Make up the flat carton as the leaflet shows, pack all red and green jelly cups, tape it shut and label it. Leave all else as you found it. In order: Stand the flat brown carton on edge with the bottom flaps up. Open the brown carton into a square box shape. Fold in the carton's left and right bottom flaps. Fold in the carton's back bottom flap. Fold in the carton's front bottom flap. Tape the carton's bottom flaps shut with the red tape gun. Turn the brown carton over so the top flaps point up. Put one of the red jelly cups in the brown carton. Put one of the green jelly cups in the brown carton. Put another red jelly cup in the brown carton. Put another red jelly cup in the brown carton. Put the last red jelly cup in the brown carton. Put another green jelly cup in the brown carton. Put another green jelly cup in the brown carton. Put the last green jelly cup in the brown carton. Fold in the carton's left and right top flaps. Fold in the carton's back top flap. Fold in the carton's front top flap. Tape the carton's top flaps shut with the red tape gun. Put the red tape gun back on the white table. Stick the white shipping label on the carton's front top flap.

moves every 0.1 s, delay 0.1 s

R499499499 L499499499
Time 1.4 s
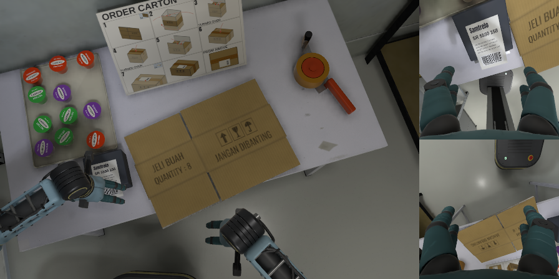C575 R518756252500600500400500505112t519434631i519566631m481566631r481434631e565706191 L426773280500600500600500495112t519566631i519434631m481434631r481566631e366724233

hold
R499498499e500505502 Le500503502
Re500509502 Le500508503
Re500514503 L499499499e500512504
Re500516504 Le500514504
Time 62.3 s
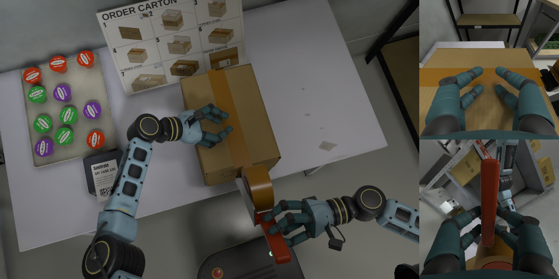C575 R536724256403500475486417555015t519484630i519515630m481514629r481483630e652707231 L511750322584550522525500403020t519518631i519482631m481482631r481518631e456702237

R499510505i499462472m499464474r499541472
R499516504i499461472m499465475r499542471 Lr500499500
R499519505502501500500i499461472m499466475r499543471e494506500
R497514510499501499500i499461472m499466476r499543471
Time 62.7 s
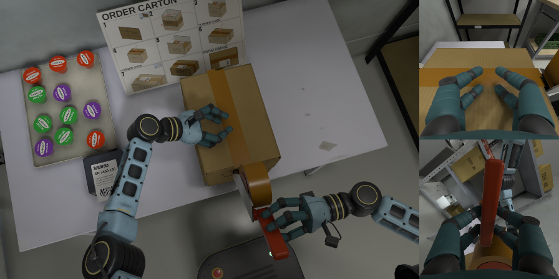C575 R535728257403500475488413548015t520485630i519516630m481512629r481481631e650709230 L511750322584550522525500403020t519518631i519482631m481482631r481518631e456702237

R495501518493501498500i499461472m499467476r499543471
R493489525489500497500
R492482530486500496500
R493481530487500496500
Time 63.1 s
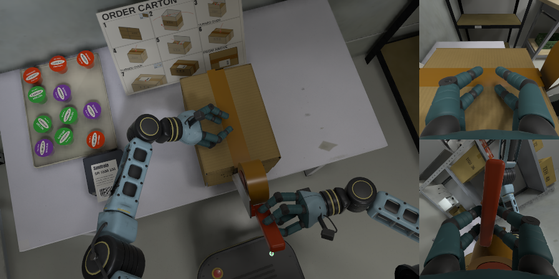C575 R534728262403500475485420558015t520485630i519516630m481512629r481480631e648710236 L511750322584550522525500403020t519518631i519482631m481482631r481518631e456702237

R494485526490501497500
R495490519494501498500
R497495512
R498498508
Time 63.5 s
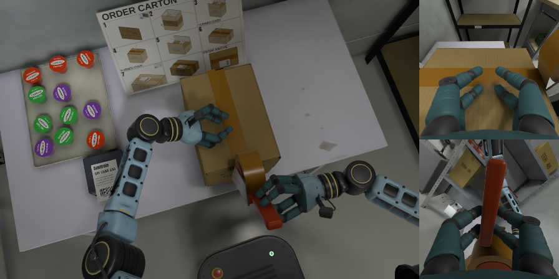C575 R532723269403500474481431570015t520485630i519517630m481512629r481480631e647710242 L511750322584550522525501403020t519518631i519482631m481481631r481518631e456702237

Lm500500499r500500501
Ri499460472m499467477r499544470
hold
R499501503503501501500 Lt500495500i500505500m500505500r500495500
R499501502500501500500 Lm500504500
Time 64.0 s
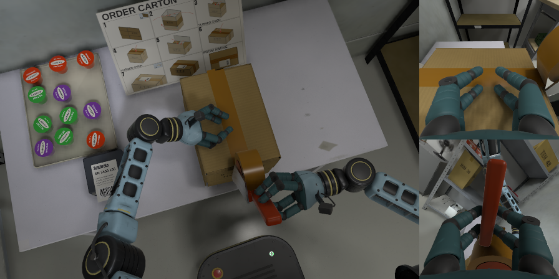C575 R532723270403500474481432570015t520485630i519517630m481512629r481480631e647710242 L511750322584550522525500403020t519518631i519482631m481481631r481517631e456702237

R500500499497501499500 Lt500495500i500505500
R501499497494501498500 Lt500495500i500505500m500505500r500494500
R505497491494501498500 L499501500m500505500
R513494482496501499500t499526486r500543469 L500490500m500505500r500498499
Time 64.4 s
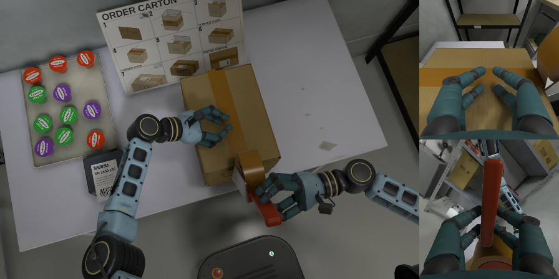C575 R532723269403500475481437575015t520485630i519516629m481513629r481482631e649709242 L511750322584549521525500403007t519512631i519488631m481483631r481517632e456702237

R527493481500499498500e526473488 L495481495504501501500m500506500r500498499
R545493491505497496500e532459493 L485476484511503500500t500497498i500505498m500505498r500493497
R559494504509494494500e533450500 L473481472517504500500t500501500i500501500m500503500r500495500
R565495513511492493500 L465488465522505500500t500501500e466503458
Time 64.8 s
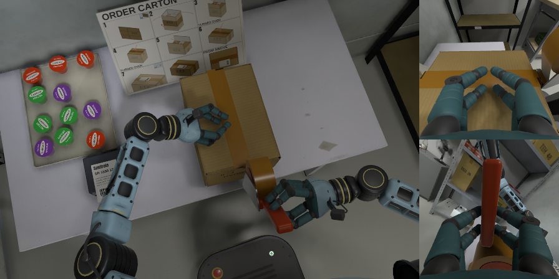C575 R543722265404504474477438575015t519485630i519516629m481513629r481482630e659697239 L508745320584549523523506403001t519509630i519491631m481489631r481513631e448702231

R564498518513490492500e518464497 L462495464523506500500i500498501
R559503523514489490500e511476499 L461498464524506500500
R552509526516488488500e506483507 L463500465524507499500
R544514527517488487500e503483519 L465501465524507499500
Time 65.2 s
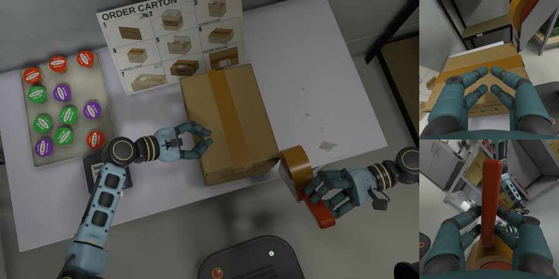C575 R564722272408518465463431562015t519485630i519516629m481513629r481482630e664686238 L495743308585542531517532407004t519510631i519490631m481490631r481510631e439703215

R536517527518487487500 L470503468524507500500
R530519527517487487500 L478506471524506500500
R527520528518487487500 L486510475524506500500
R525520528518488486500 L493513477524506499500
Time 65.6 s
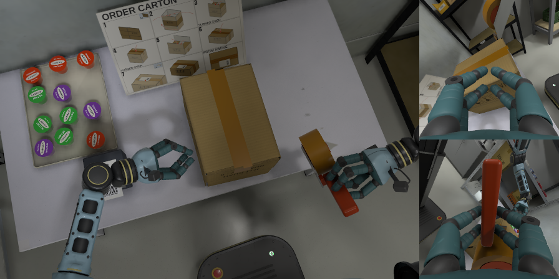C575 R577729281419539457444429542015t519485630i519516629m481513629r481482630e664680248 L486744298588533535511558419004t519510631i519490631m481490631r481510631e437705204

R525520528518488486500 L497515480524506500500
R524520528518488486500 L502516481524506500500
R524521528518488486500 L506517483524506500500
R523522527518488487500 L508519484524506500500
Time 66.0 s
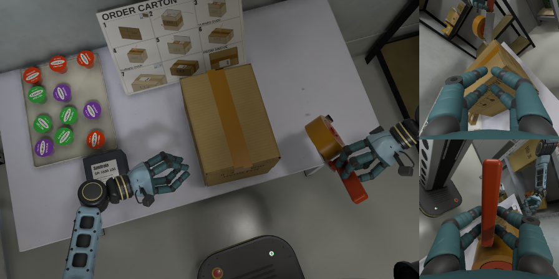C575 R586737291433560456428433518015t519485630i519516629m481513629r481482630e662678255 L485749291590522536506578438004t519510631i519490631m481490631r481510631e440710199

R523524527518488486500 L509519485524506500500
R522526528518487486500 L509519485524506500500
R522529529518487486500 L510519485524506500500
R522532529518488487500 L510519485524506501500
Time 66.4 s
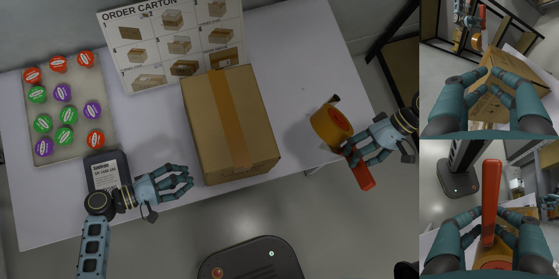C575 R594746300451577460417444494015t519485630i519516629m481514630r481482630e659685259 L488755287593512535502593462004t519510631i519490631m481490631r481510631e447715199

R522535530518488487500 L510519485523506501500
R522537530518488487500 L509519485523506501500
R522540531518488486500 L508517487521505500500
R522542531519488486500 L506512490515504500500
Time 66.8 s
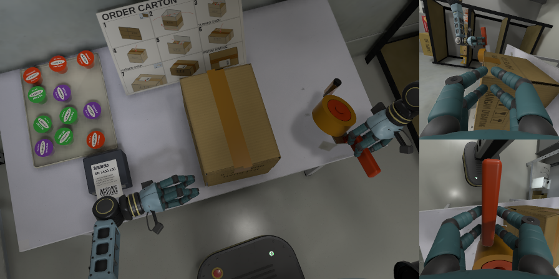C575 R603759311469590470412461473015t519485630i519516629m481514630r481483630e654691262 L491762282595503531500599489004t519510631i519490631m481490631r481510631e453719202

R522543532519488486500 L503506494509502500500
R522543532519487487500 L501502496
R521543531518487487500i500461473m500464474 Le498498503
R521543530518488487500
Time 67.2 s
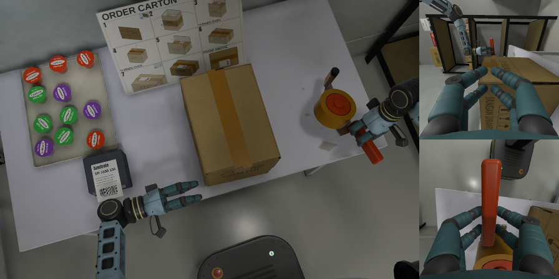C575 R611774323488598485413482454015t519485630i519516629m481515630r481483630e648697265 L492764280596500528500600500004t519510631i519490631m481490631r481510631e454720203

R517535524515490489500
R510521514511494494500
R504508505
R500501500503499500500
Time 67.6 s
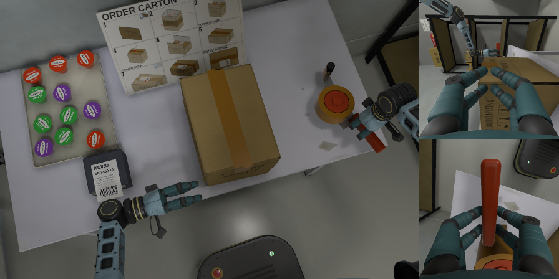C575 R617786331500600499418499443015t519485630i519516629m481515630r481484630e644701266 L492764280596500528500600500004t519510631i519490631m481490631r481510631e454719203

hold
hold
hold
hold
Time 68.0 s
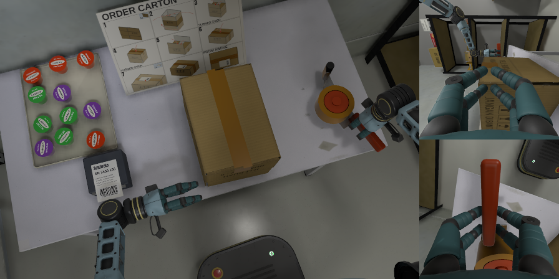C575 R617786332501600500418500443015t519485630i519516629m481515630r481484630e644701266 L492764280596500528500600500004t519510631i519490631m481490631r481510631e454719203

hold
R499497498 L499499499
hold
hold
L499500499
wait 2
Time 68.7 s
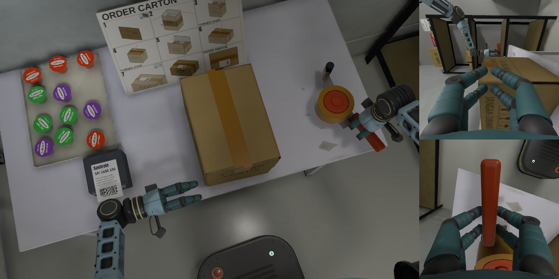C575 R617786331501600500418500443015t519485630i519516629m481515630r481484630e644701266 L492764280596500528500600500004t519510631i519490631m481490631r481510631e454719204

hold
B506500499
B516501498
Rt500525487m500462473 B528501497
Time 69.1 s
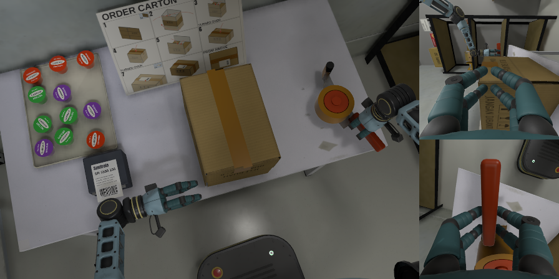C575 R617785333501600500418501443015t519485630i519516629m481515630r481484630e643701268 L492764282596500528500600500004t519510631i519490631m481490631r481510631e453719207

B538501496
B547501494
R499499502 B551502494
B552502494
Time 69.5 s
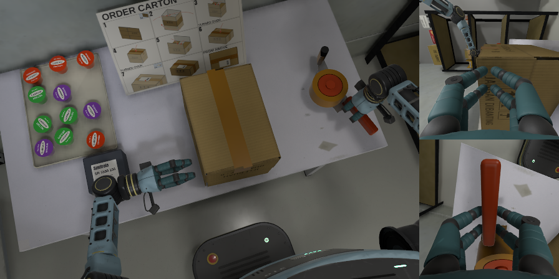C575 R611786352501600499417500444015t519485630i519516629m481515630r481484630e638701284 L485764304596500527500600500004t519510631i519490631m481490631r481510631e447719225

B549501494
R500496497502500502500 B543501495
R500497497 B533501496
B522501497
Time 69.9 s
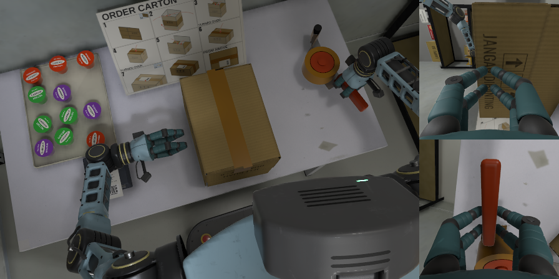C575 R607786367500600500416500445015t519485630i519516629m481515630r481484630e633701299 L481764320597500525500600500004t519510631i519490631m481490631r481510631e441719243

B510500498
hold
hold
hold
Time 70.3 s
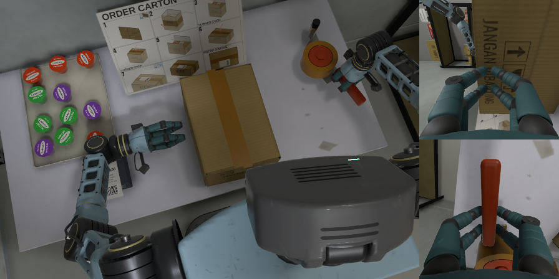C575 R608786367500600500416500446015t519485630i519516629m481515630r481484630e633701301 L481764320597500525500600500004t519510631i519490631m481490631r481510631e440719245

hold
hold
hold
hold
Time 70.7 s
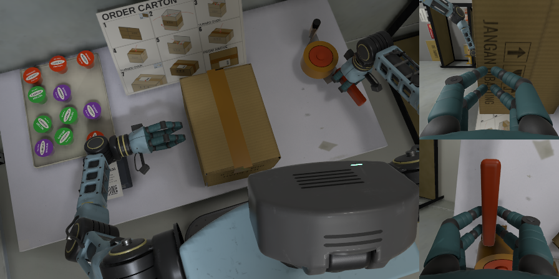C575 R607786368500600500416500446015t519485630i519516629m481515630r481484630e633701301 L481764321597500525500600500004t519510631i519490631m481490631r481510631e440719246

hold
hold
hold
hold
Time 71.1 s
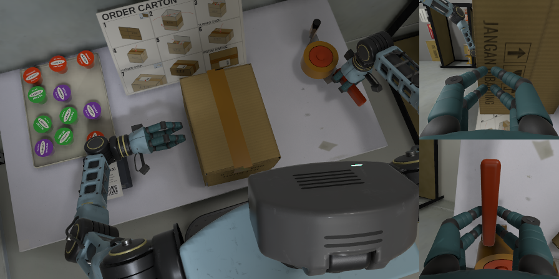C575 R607786368500600500416500446015t519485630i519516629m481515630r481484630e633701301 L481764321597500525500600500004t519510631i519490631m481490631r481510631e440719246

hold
R500502498e500504501 L500503498e500504501
R500509498e500512501 L500511498e500512501
R500519498i500461474e499521501 L499521498e501520502
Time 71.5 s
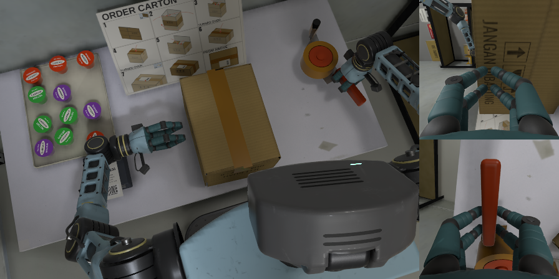C575 R607787368500600500416500446015t519485630i519516629m481515630r481484630e633702301 L481765321597500525500600500004t519510631i519490631m481490631r481510631e440720246

R499526499e498527501 L499528499e503526505
R499529499e497528501 L499530499e503527505
R499528499e498528501 L500530499e503526505
R500524499e499526501 L500526498e501525502
